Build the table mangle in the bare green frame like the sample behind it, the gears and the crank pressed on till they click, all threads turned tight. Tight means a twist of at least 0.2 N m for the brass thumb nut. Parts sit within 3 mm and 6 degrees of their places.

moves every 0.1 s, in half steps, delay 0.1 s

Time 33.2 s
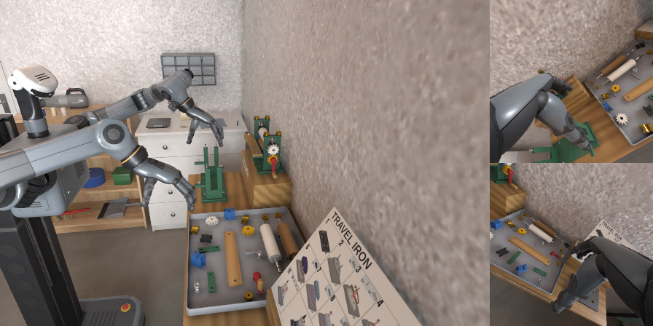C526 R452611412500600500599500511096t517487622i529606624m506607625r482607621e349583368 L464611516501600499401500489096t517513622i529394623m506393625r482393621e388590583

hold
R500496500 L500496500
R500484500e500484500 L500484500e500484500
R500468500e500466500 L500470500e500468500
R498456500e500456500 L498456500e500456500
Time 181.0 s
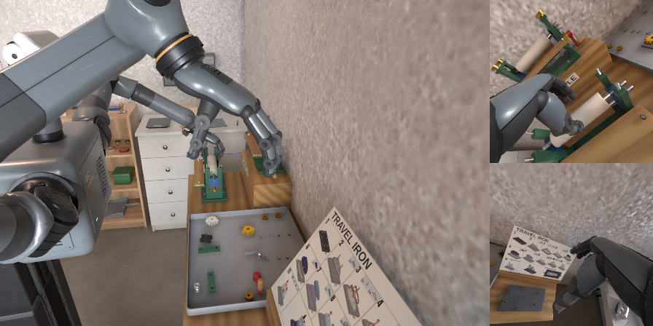C526 R496548347500600500598500479096t517487622i529606623m506607625r482607621e417546294 L464649564501600505400501497046t517485624i526423625m506422624r485423621e372556528

L500454402504552502500t500499500i500501500m500500501r500503500
L500474416502546502500t501492499i500505500m500502500
L499492432502538500500t500499500i500501500m500502500
L501506442500532500500t500492499i500505499m500504499
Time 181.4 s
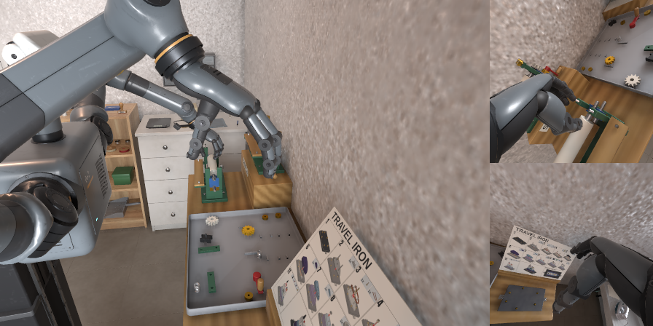C526 R496548347500600500598500479096t517487622i529606623m506607625r482607621e417546294 L464639544502600508405499532038t517480624i526427625m506425625r485427621e368549524

L501516444500530500500t500502500i500499500m500501500
L499530428502538498500
L498542410504548496500
L498550400502552496500
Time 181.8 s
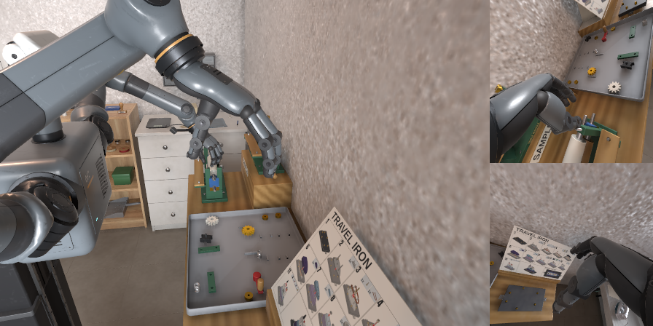C526 R496548347500600500598500479096t517487622i529606623m506607625r482607621e417546294 L464642531505599509417499555033t517478623i526428624m506427624r485427621e368551525

L498552400502554496500
L498552400502554496500
L498552400502554494500
L498552400504554494500
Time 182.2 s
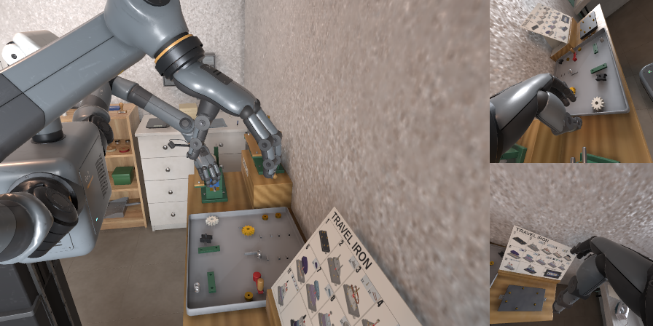C526 R496548347500600500598500479096t517487622i529606623m506607625r482607621e417546294 L464653509511599508445499583036t517479623i526427625m506427625r485427621e372559530

L498552400504554496500
L498552400502554496500
L498552402502552496500
L498554412504548496500
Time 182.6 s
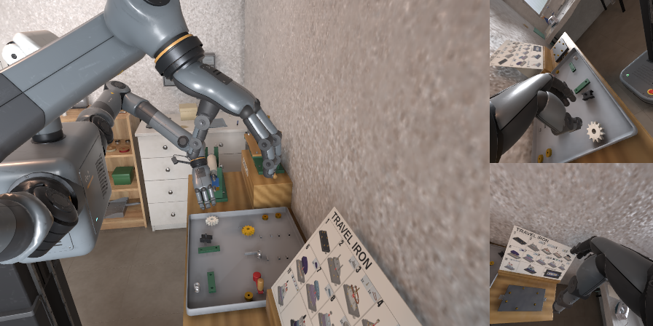C526 R496548347500600500598500479096t517487622i529606623m506607625r482607621e417546294 L464665488517598505482498598036t517479623i526427625m506427625r485427621e380575535

L499554426502542496500
L500546454500526496500
L499536480500510498500
L498522496
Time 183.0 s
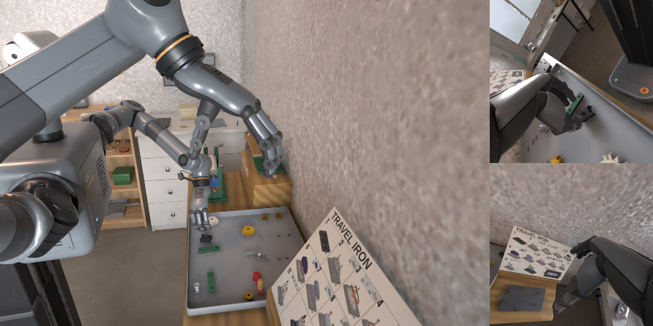C526 R496548347500600500598500479096t517487622i529606623m506607625r482607621e417546294 L464676472521598501512497599036t517479623i526427625m506427625r485427621e390592535

hold
hold
hold
hold
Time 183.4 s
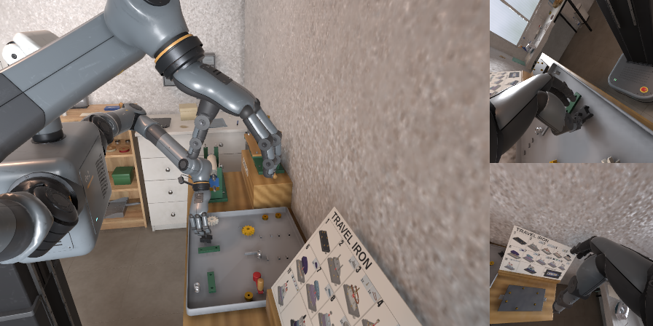C526 R496548347500600500598500479096t517487622i529606623m506607625r482607621e417546294 L464679471521598501513496599036t517479623i526427625m506427625r485427621e390594535

Le488516499
Le480538495
L500500498e474554491
Le473560487
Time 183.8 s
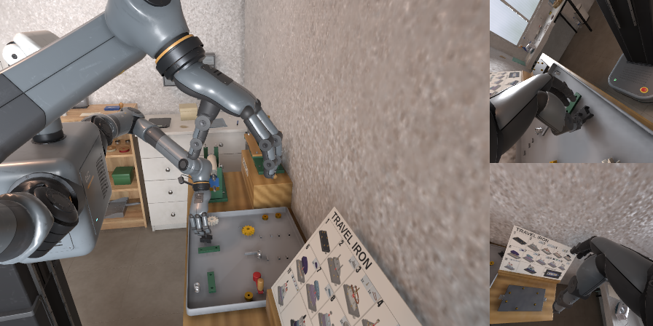C526 R496548347500600500598500479096t517487622i529606623m506607625r482607621e417546294 L464679471521598501512497599036t517479623i526427625m506427625r485427621e388598535

L500500500e471564483
Le471568479
Le471574471
Le474576463
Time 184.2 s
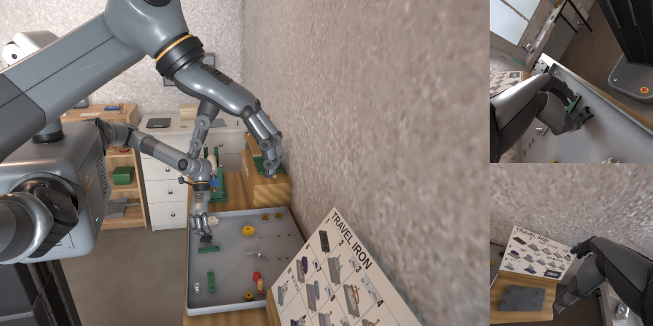C526 R496548347500600500598500479096t517487622i529606623m506607625r482607621e417546294 L464679471521598501512497599036t517479623i526427625m506427625r485427621e382611531

Le476578457
Le480578449
Le486564453
hold
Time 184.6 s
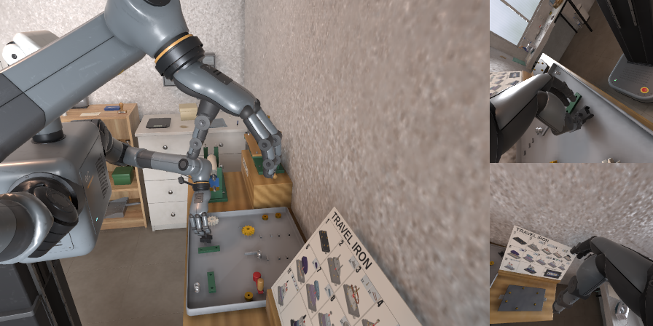C526 R496548347500600500598500479096t517487622i529606623m506607625r482607621e417546294 L464679471521598500512497599036t517479623i526427625m506427625r485427621e376628522

hold
hold
L502510500
L502522500
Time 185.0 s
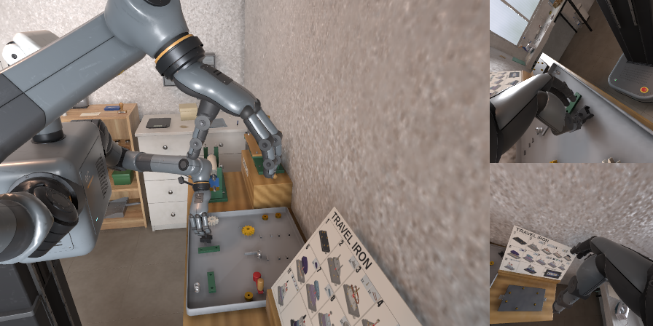C526 R496548347500600500598500479096t517487622i529606623m506607625r482607621e417546294 L464679471521598501512497599036t517479623i526427625m506427625r485427621e376632519

L500536500500502498500
L500542500
L500538500
L500526502
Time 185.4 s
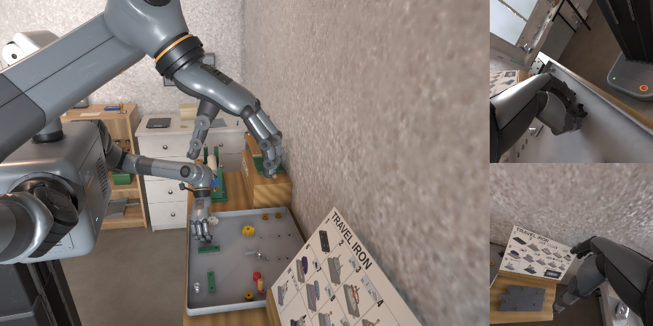C526 R496548347500600500598500479096t517487622i529606623m506607625r482607621e417546294 L464687471521598501513497599036t517479623i526427625m506427625r485427621e376633518

L498514500
hold
L500500500
Lt500498500i500502500m500503500r500502500
Lt500496500i500505500m500505500r500505500
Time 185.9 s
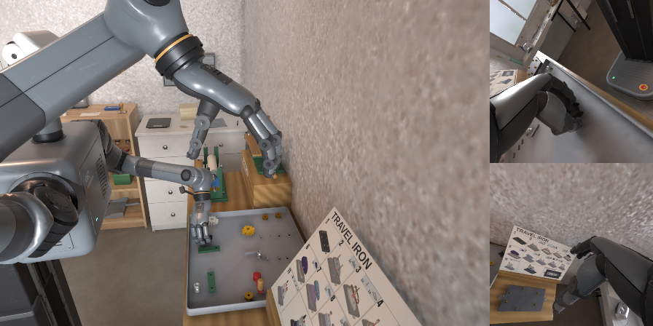C526 R496548347500600500598500479096t517487622i529606623m506607625r482607621e417546294 L464690471521598501513496599036t517479623i526427625m506427625r485427621e375634517

Lm500505500
Lt500496500i500505500m500505500r500505500
Lt500497500i500504500
Lt500497500
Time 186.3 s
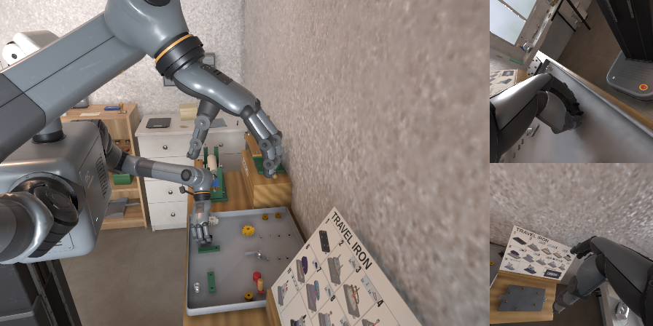C526 R496548347500600500598500479096t517487622i529606623m506607625r482607621e417546294 L464690472521598501513496599026t517475623i525433625m506433625r486433621e375634517

Lt499500500i500501500r500503500
Lt500496499i500502499m500502499r500505500
Lt501491498i500505499m500503499
Lt501489498
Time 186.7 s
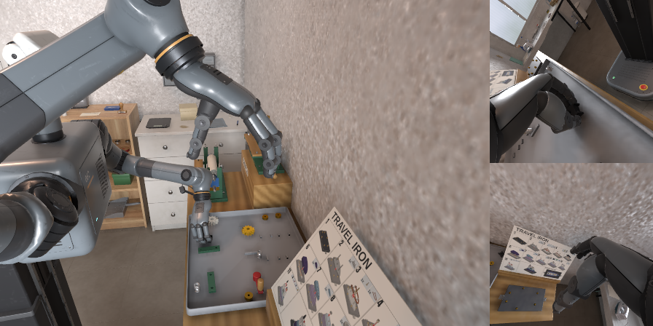C526 R496548347500600500598500479096t517487622i529606623m506607625r482607621e417546294 L464689472521598501513496599023t517474623i525435624m506434625r486437621e375634517

Lt501489498i500506499m500504499
Li499507498
Lm500505499r500502499
hold
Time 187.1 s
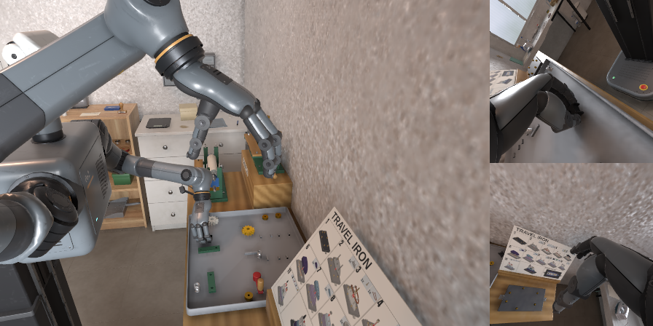C526 R496548347500600500598500479096t517487622i529606623m506607625r482607621e417546294 L464689472521598501513496599022t517473623i525435625m506435625r486438621e375634517

hold
L500486500t501491498i500506499m500503499r500500501
L500470504t501492498i500505499r500499500
L501452518500498500500r500500501e498488510
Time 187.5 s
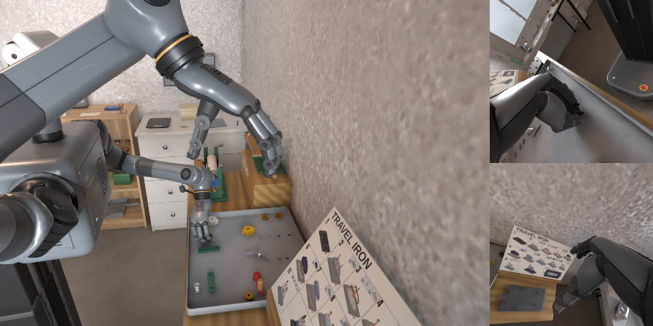C526 R496548347500600500598500479096t517487622i529606623m506607625r482607621e417546294 L464687472522598501513497599022t517473623i525435625m506435625r486439621e375634517

L500438536500496500500t500494499i500504499r500501500e493482514
L501436560500492500500m500503499
L502440580500490500500t500495499
L502442590500490502500t501495499i500503499m500502499
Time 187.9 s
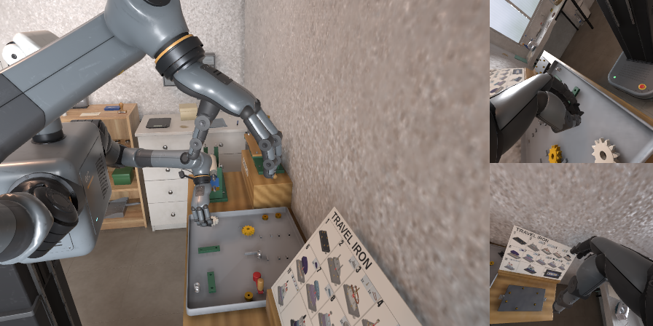C526 R496548347500600500598500479096t517487622i529606623m506607625r482607621e417546294 L464675481522598502509496600022t517474624i525435625m506435625r486439621e374630520

L502442592500490502500
L504442590500490500500t501496499
L504442590502490500500t501494499
L502442588502490500500t501493498i500504499r500501500
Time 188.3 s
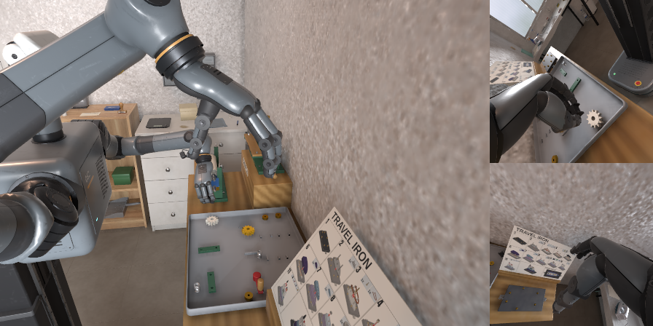C526 R496548347500600500598500479096t517487622i529606623m506607625r482607621e417546294 L465662501521598503501497600023t517474624i525435625m506435625r486439621e371623525

L502440590500490500500t501491498i500505499m500503499
L502442590500490500500t501491498
L502442590500488500500t501490498i500506499m500504499r500501500
L502442590502490500500
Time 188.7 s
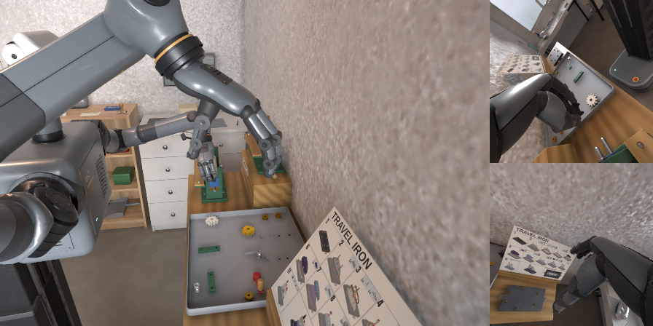C526 R496548347500600500598500479096t517487622i529606623m506607625r482607621e417546294 L465649521521598504493497600022t517473623i525435625m506435625r486440621e372617528

L502444588502490500500
L503458576500490502500t500491498r500501499
L503478562500492502500t500493499i500504499m500503499
L502506538t500495499r500501500
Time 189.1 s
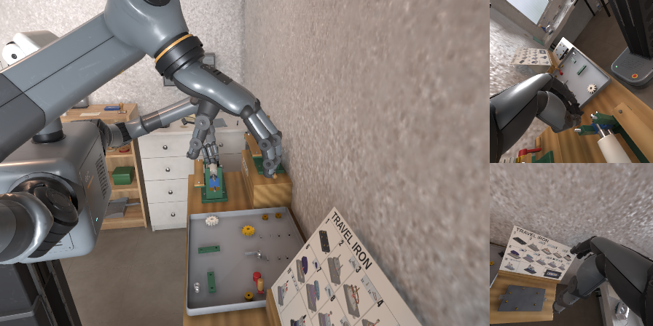C526 R496548347500600500598500479096t517487622i529606623m506607625r482607621e417546294 L465639538520598506486497599022t517473623i525435625m506435625r486440621e375612531

L499528516t500496499i500503499m500502499r500499500
L500536504t500497499i500502499
L500532500r500501500
L500520498t501495499r500499500
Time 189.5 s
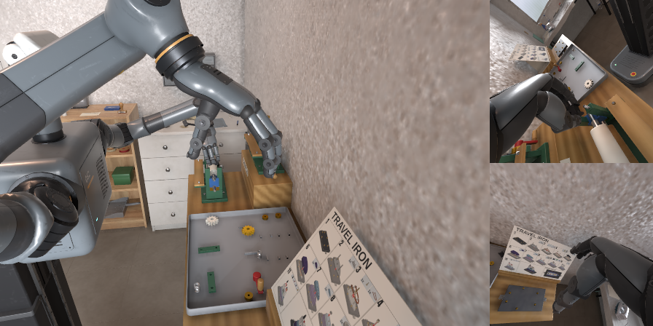C526 R496548347500600500598500479096t517487622i529606623m506607625r482607621e417546294 L465645542520598506485497599023t517474623i525435625m506435625r486440621e377612531

Lt501491498i500504499r500501500
Lt501488498i500505499m500503499
L500500500i500506499m500504499
hold
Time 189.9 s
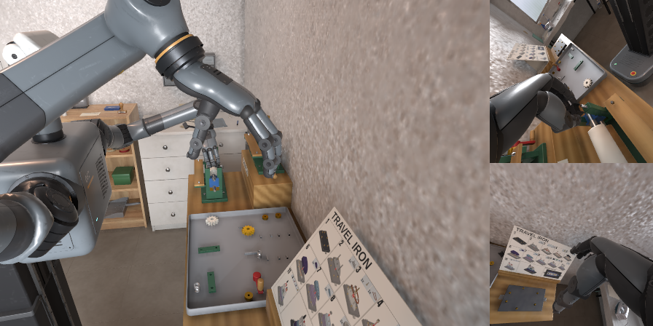C526 R496548347500600500598500479096t517487622i529606623m506607625r482607621e417546294 L466646542520598506485497599022t517473623i525435625m506435625r486440621e376613530

Lt501491498
Lt500493499i500505499m500503499
Lt500495499i500504499
L498500500500500498500t500496499i500503499m500502499
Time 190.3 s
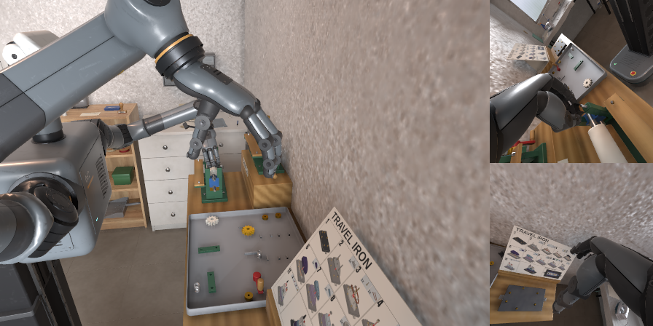C526 R496548347500600500598500479096t517487622i529606623m506607625r482607621e417546294 L466646542520598506485497599022t517473624i525435625m506435625r486440621e377613530

L498500500500500494500t500497499i500502499
L496502502498502492500
L496504502498504492500i500501500
L496506502498504492500t501495499i500502500
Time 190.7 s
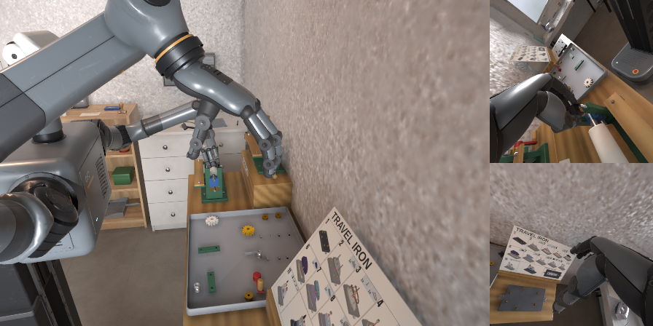C526 R496548347500600500598500479096t517487622i529606623m506607625r482607621e417546294 L465647542525597505486498599023t517474624i525435625m506435625r486440621e375614530

L498508502t501492498i500503499m500502499
L500510500i500504499
L500512500m500503499
L500512500t501491498i500505499m500504499
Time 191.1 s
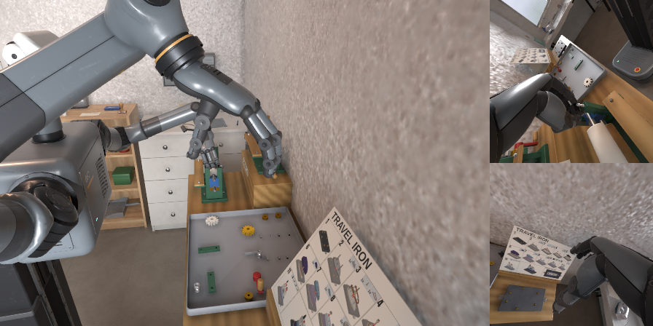C526 R496548347500600500598500479096t517487622i529606623m506607625r482607621e417546294 L465649542527596505487499599022t517473623i525435625m506435625r486440621e374616529

L500510500t501489498i500507499r500501500
Lt501490498
Lt501491498i500506498
Lt500493499i500505499
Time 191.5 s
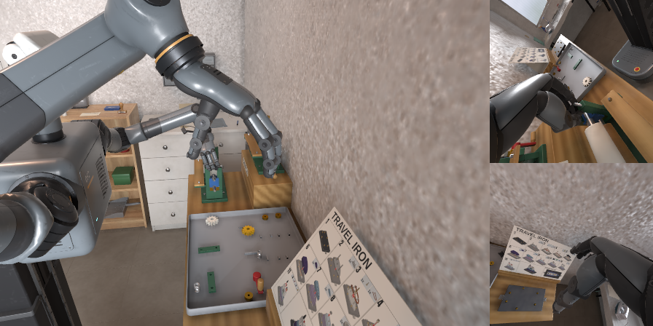C526 R496548347500600500598500479096t517487622i529606623m506607625r482607621e417546294 L465650542527596505487499599022t517473623i525435625m506435625r486440621e374616529

Lt500495499i500503499m500503499
L500504500t500496499m500502499
L500516500t500497499i500502499
L500528500500502500500
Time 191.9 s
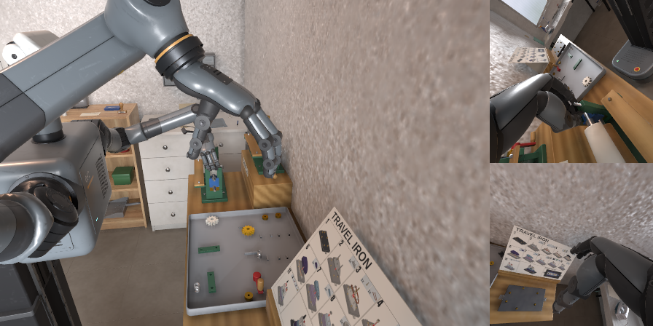C526 R496548347500600500598500479096t517487622i529606623m506607625r482607621e417546294 L465651542527596505487499599023t517474624i525435625m506435625r486441621e374616529

L500530502
L500526502t501493499i500503499
L500520502t501490498i500505499m500503499r500501500
L500516500t501489498i500506499m500504499r500502499
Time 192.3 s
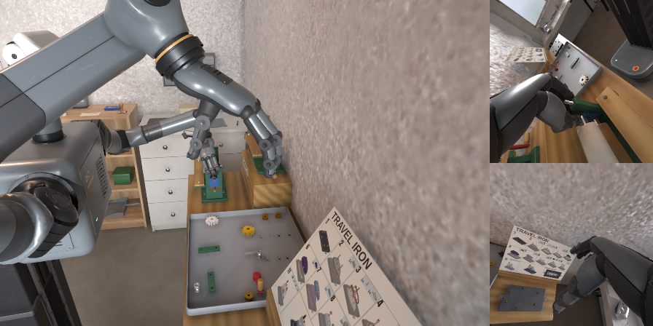C526 R496548347500600500598500479096t517487622i529606623m506607625r482607621e417546294 L465657542527596504488499599022t517474623i525435625m506435625r486440621e374618528

L500512500
L500508502t501491498
Lt500493499i500505499m500503499r500501500
Lt500495499i500504499
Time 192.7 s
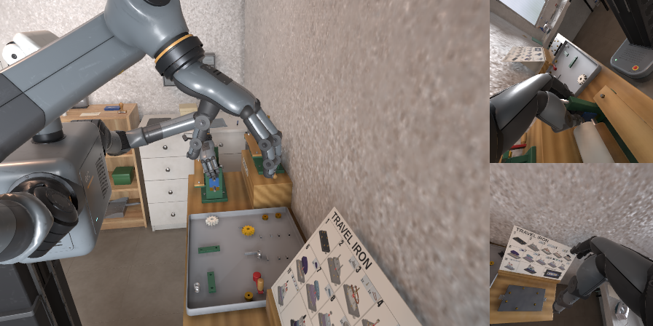C526 R496548347500600500598500479096t517487622i529606623m506607625r482607621e417546294 L465659542527596504489499599022t517473623i525435625m506435625r486440621e374619527

Lt500496499i500503499m500502499r500501500
Lt500496499
Lt500498500i500502500m500501500
Lt500499500i500501500m500501500r500501500
Lt500501500i500499500m500499500r500499500
Lt500501500i500499500m500499500r500498500
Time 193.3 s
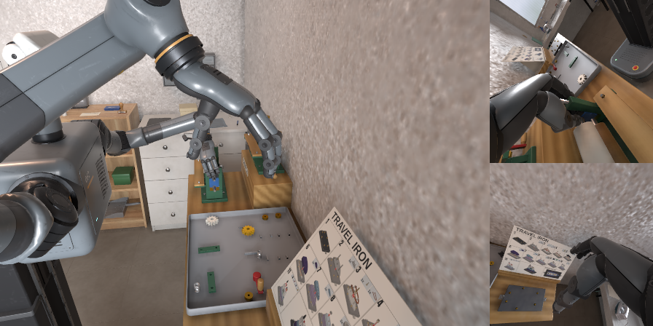C526 R496548347500600500598500479096t517487622i529606623m506607625r482607621e417546294 L465659542527596504488499599023t517474624i525434625m506435625r486440621e374619527

Lt500502500i500498500m500498500r500497500
Lt500503500i500498500m500497500r500497500
Lt500505500i501494500m500495500r499493500
Lt500506500i500496500r499491500
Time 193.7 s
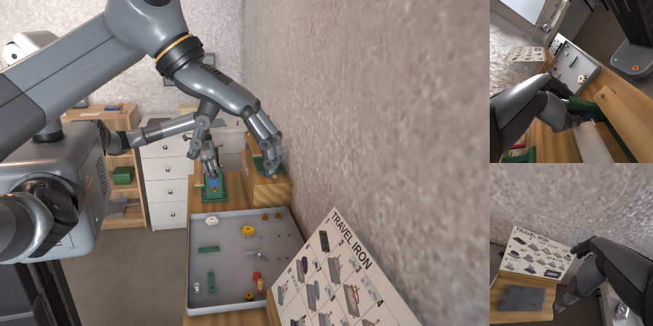C526 R496548347500600500598500479096t517487622i529606623m506607625r482607621e417546294 L465659542527596504488499599026t517475624i525432625m506433625r486437621e374619527

Lm500498499
Lt500506500i500500499
Lr500499500
Lt499506500
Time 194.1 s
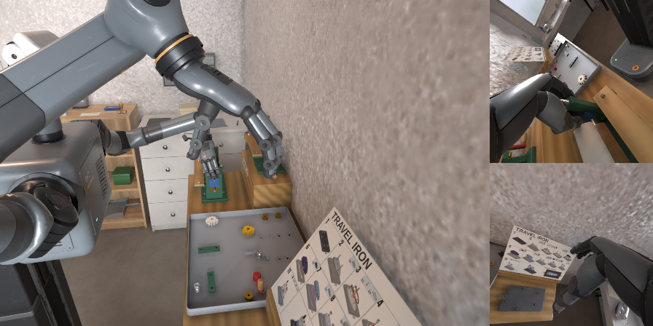C526 R496548347500600500598500479096t517487622i529606623m506607625r482607621e417546294 L465659542527596504488499599032t517477623i526429625m506429624r485428621e374619527

hold
hold
L498486502t499506501
L498466502
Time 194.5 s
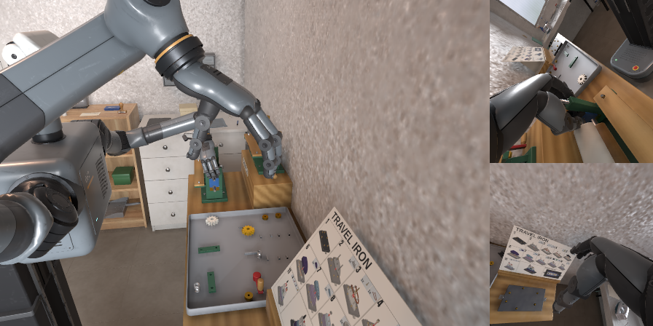C526 R496548347500600500598500479096t517487622i529606623m506607625r482607621e417546294 L465659542527596504488499599033t517478623i526429624m506429624r485428621e374619527

L500440502t499505501
L500422498t500498500
L500432498t501495500e501472512
L500454498
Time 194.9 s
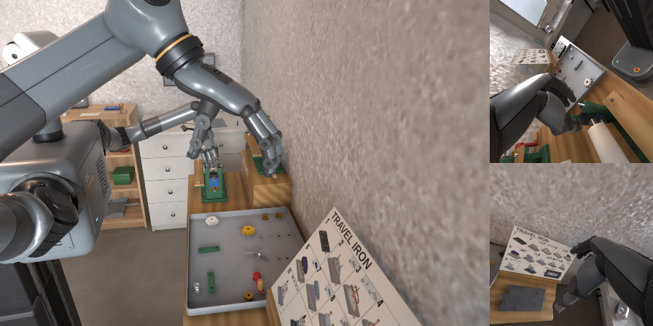C526 R496548347500600500598500479096t517487622i529606623m506607625r482607621e417546294 L465645542528596505488499599037t516482624i526429624m506429624r485428621e374616529

L500478500498500500500
hold
hold
L500500500
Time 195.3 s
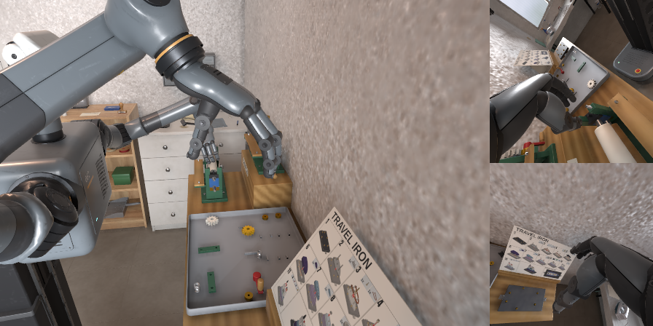C526 R496548347500600500598500479096t517487622i529606623m506607625r482607621e417546294 L465641542528596504488499599033t517478624i526429624m506429624r485428621e375613530

hold
Lt500503501i501495502m500504498r500501499
Lt500514502i502484503m500516487r501513493
Lt500526500i503473501m500525470r502526477
Lt500530497i503473497m500522461r502529458
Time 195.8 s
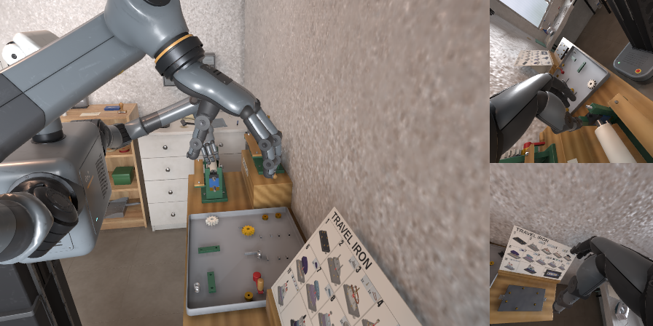C526 R496548347500600500598500479096t517487622i529606623m506607625r482607621e417546294 L465641542528596504488499599037t517482625i526422626m506435621r485432619e375613530

Lt500522496i502482496m500511469r501518454
Lt500512497m500503480r500505471
hold
Lm500500495r500500496
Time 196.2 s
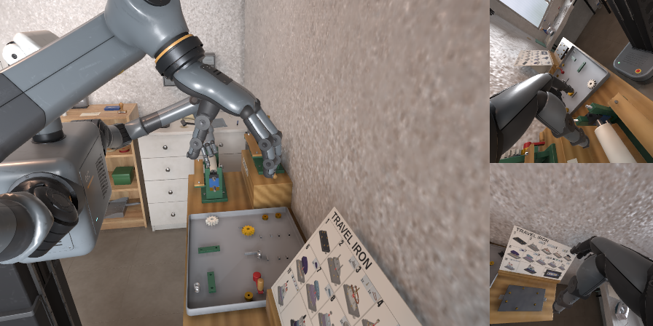C526 R496548347500600500598500479096t517487622i529606623m506607625r482607621e417546294 L465641542528596504488499599067t517511622i529399625m506456580r487460571e375613530

hold
L500500498t500491502i500499500r500500498
L507502488500498500500t500486502i499505500
L517506475500494502500t500483502i499510500
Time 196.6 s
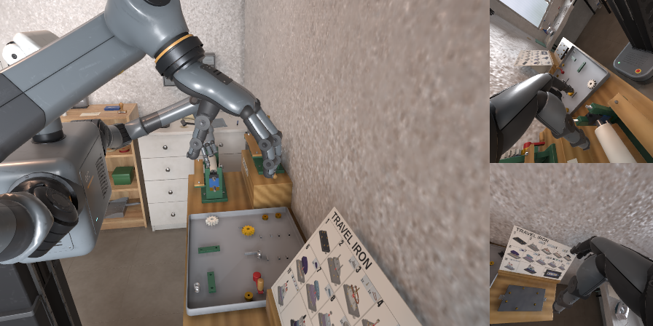C526 R496548347500600500598500479096t517487622i529606623m506607625r482607621e417546294 L465641542528596504488499599067t517511622i529399625m506456575r487460567e375613530

L534512451498488502500t500487500i499510499
L549518430498484504500t500490500i499509500
L560520417498482504500t500489500i499511500
L564520413498482504500t500486500i499512500
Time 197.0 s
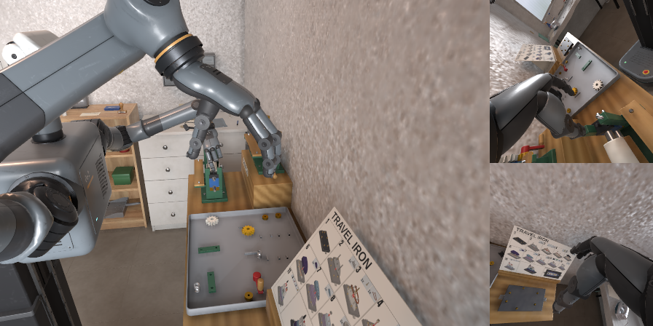C526 R496548347500600500598500479096t517487622i529606623m506607625r482607621e417546294 L472644533525597505481500598043t517493624i527411625m506456575r487460567e377615529

L564522411498480504500i499510500
L562522409498480504500t500497500i499507500
L562522411498480504500t500501499i500504499m500500499
L564522411496480504500t500504500i500502500m500499500
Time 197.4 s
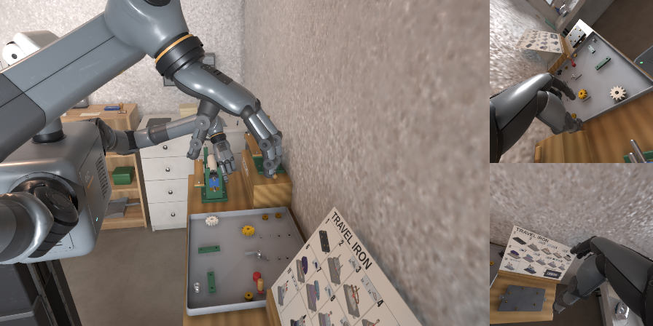C526 R496548347500600500598500479096t517487622i529606623m506607625r482607621e417546294 L485649514520598507467500594025t517481624i526423625m506456575r487460567e385619528

L564522411496480504500t500498500i500504500m500499500
L564522409498480504500t500498500i500502500m500500501
L564522409498480504500t500492499i499508499m500501498r500500498
L564522411498480504500t500499500i500501500m500501500r500500501
